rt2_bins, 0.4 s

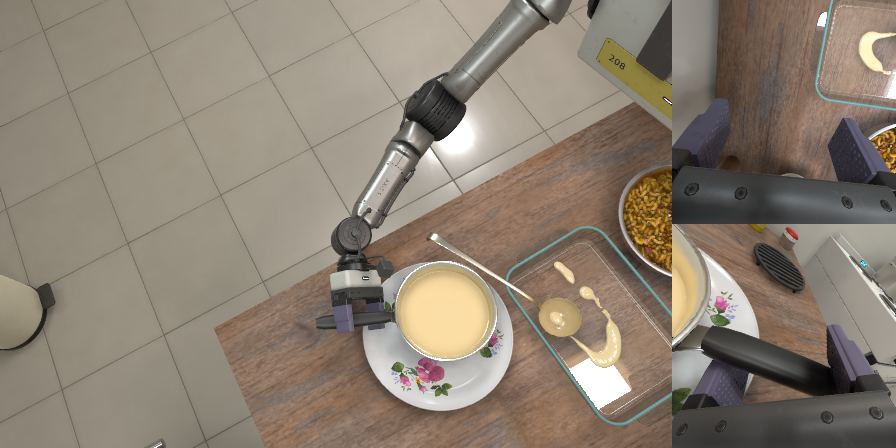R 748 -26 89, 54 82 -18, 63 -26 73, 74. L 305 490 284, 37 6 -93, -19 -97 -14, 94. Camera 818 185 1178, -14 -35 -93, -78 62 -11

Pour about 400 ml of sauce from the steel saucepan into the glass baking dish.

0 129 128 131 130 127 128 60 128 128 128 128 128 128 0
